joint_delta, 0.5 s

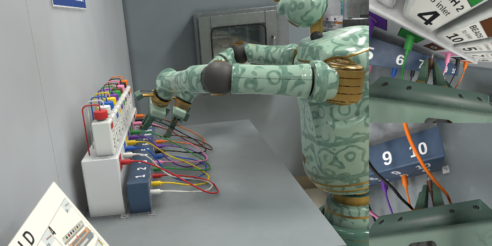R joints 114 45 -120 94 -122 54 -143, 648 -261 49, 50 7 -87, 14 -99 0, 12. L joints 110 5 -104 67 -117 54 -106, 693 -67 144, 56 -36 -75, 13 -86 50, 12. Torso joints 235. Base. Camera 375 1320 504, 12 -96 -25, -99 -10 -9

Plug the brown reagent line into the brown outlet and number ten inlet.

R493489503483509495491488 L493498504483511493481488
